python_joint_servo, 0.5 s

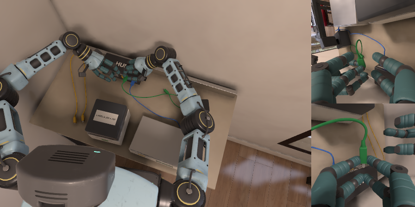R joints 65 11 -58 54 98 -75 -52, 562 52 173, -13 73 -67, 19 68 70, 5, tips 18 -10 130, 19 12 131, -19 5 130, -19 -4 130. L joints 87 43 -94 76 134 -72 -81, 521 108 211, -18 -68 -71, 18 68 -71, 30, tips 18 23 131, 19 -23 131, -19 -23 131, -19 23 131. Torso joints 731. Base. Camera 80 -152 1084, 37 6 -93, 16 -99 0
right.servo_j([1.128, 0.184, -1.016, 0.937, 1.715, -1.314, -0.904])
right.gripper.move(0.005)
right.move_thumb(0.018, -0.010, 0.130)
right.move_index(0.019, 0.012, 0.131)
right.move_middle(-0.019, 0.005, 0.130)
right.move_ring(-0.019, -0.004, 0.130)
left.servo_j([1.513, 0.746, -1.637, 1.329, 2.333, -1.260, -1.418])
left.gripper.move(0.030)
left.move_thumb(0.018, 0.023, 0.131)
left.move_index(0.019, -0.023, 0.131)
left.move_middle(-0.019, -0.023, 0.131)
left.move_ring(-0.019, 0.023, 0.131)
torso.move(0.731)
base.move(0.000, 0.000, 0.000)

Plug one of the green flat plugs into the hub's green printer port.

right.servo_j([1.123, 0.182, -1.018, 0.932, 1.713, -1.311, -0.914])
right.gripper.move(0.000)
right.move_thumb(0.018, 0.010, 0.120)
right.move_index(0.019, -0.022, 0.108)
right.move_middle(-0.019, -0.024, 0.110)
right.move_ring(-0.019, 0.025, 0.109)
left.servo_j([1.519, 0.641, -1.695, 1.263, 2.361, -1.273, -1.156])
torso.move(0.734)
